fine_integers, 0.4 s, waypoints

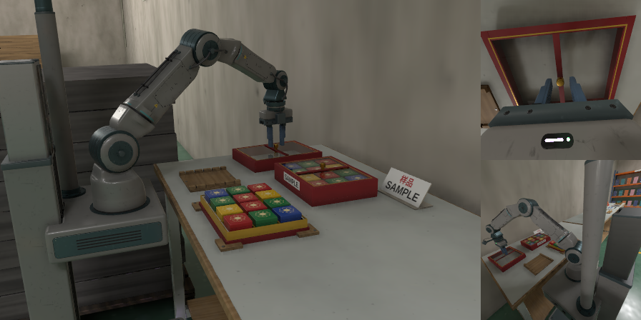R 629 224 66, 1 0 -100, 100 8 1, 34. Base. Camera 21 -1240 453, 29 92 -27, 95 -31 -3
62922,22354,6635,21315,23050,112,3441,0,0,0

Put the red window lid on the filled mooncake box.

62922,22354,5835,21312,23049,104,3441,-1,-1,0
